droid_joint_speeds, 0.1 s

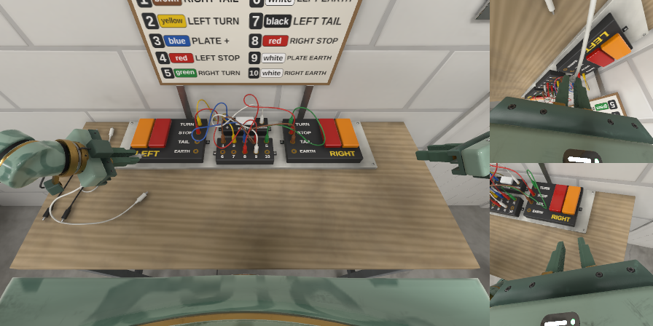R joints 57 100 -76 126 86 -36 16, 388 -404 211, 56 25 -79, 42 -91 1, 26. L joints 42 81 -67 127 -137 38 -19, 410 278 159, 53 -40 -75, 82 48 32, 10. Torso joints 432. Base. Head 0 57. Camera 107 0 606, 54 0 -84, 0 -100 0

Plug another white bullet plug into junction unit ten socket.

[0.00, 0.01, 0.00, 0.01, -0.01, 0.01, 0.00, 0.77, 0.29, -0.58, -0.09, 0.13, -0.76, 1.10, -0.35, 1.00, 0.000, 0.000, 0.000, 0.00, 0.00, 0.00]
